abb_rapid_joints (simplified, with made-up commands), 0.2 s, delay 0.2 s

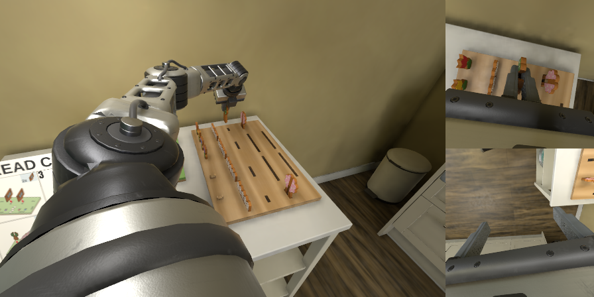R joints 115 5 -89 81 114 -97 77, 401 46 347, 0 0 -100, 0 100 0, 110. L joints 67 73 -74 48 60 -64 -116, 418 752 131, 9 54 -84, 99 -17 0, 8. Torso joints 406. Base. Head 64 39. Camera 78 77 520, 34 70 -63, 90 -44 0
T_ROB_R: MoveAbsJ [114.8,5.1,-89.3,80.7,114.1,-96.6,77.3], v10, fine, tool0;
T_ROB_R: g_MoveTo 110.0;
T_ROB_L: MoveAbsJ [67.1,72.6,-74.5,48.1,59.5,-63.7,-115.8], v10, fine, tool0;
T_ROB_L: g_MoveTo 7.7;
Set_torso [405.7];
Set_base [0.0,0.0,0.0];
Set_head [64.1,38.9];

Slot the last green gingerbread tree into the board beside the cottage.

T_ROB_L: MoveAbsJ [67.4,79.4,-73.3,57.5,57.3,-73.1,-103.6], v200, fine, tool0;
T_ROB_L: g_MoveTo 0.0;
Set_base [-0.1,0.0,0.0];
